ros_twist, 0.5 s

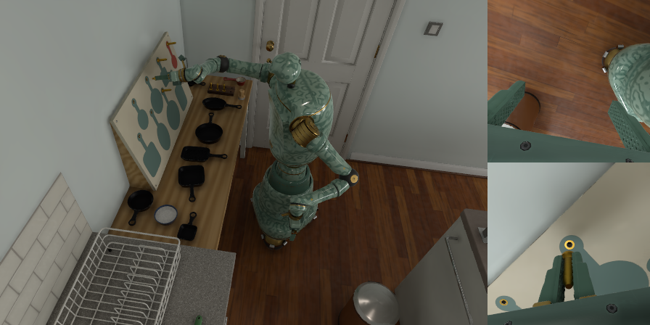R 718 -216 1215, 90 -36 -25, -44 -76 -48, 11. L 159 457 696, 2 -1 -100, -24 -97 0, 110. Base. Camera 665 1319 2218, -18 -65 -73, -98 22 4

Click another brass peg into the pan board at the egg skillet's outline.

right_twist: {linear: {x: 0.046, y: -0.019, z: -0.016}, angular: {x: 0.00, y: 0.00, z: 0.00}}
right_gripper: {position: 0.000}
left_twist: {linear: {x: 0.000, y: 0.000, z: 0.000}, angular: {x: 0.00, y: 0.00, z: 0.00}}
left_gripper: {position: 0.110}
cmd_vel: {linear: {x: 0.000, y: 0.000}, angular: {z: 0.000}}
